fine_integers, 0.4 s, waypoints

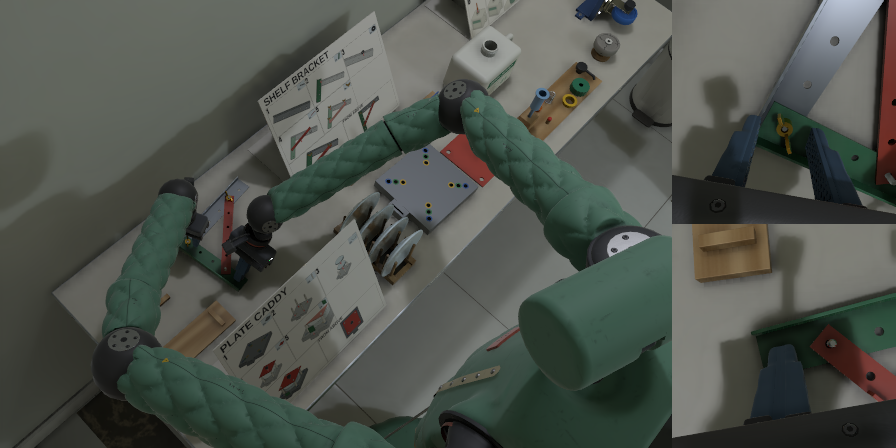R 716 42 21, -5 47 -88, 99 11 0, 0. L 874 72 36, 0 0 -100, -91 -41 0, 40. Base. Camera 202 462 1649, 24 -38 -89, -72 -69 10
71616,4187,2073,-18303,-20377,-4601,0,87407,7160,3614,26341,-17104,-9,4007,0,0,0

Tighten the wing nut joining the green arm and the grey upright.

71571,4207,1867,-18304,-20384,-4575,0,87466,7142,3636,26492,-16866,-8,7,-2,-2,-1
